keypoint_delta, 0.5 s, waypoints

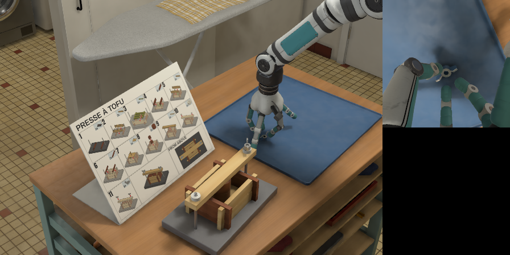R 226 1046 1430, 0 100 0, -75 0 66, 29, tips 0 -23 147, 113 -36 129, 13 18 147, -13 18 147, -112 -36 130. Base. Camera 1086, 0 59 81, 100 1 0

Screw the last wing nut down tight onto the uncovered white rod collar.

R498521500505499497499499504t500500500i500500500m500500500r500500500l499499498 B500500500
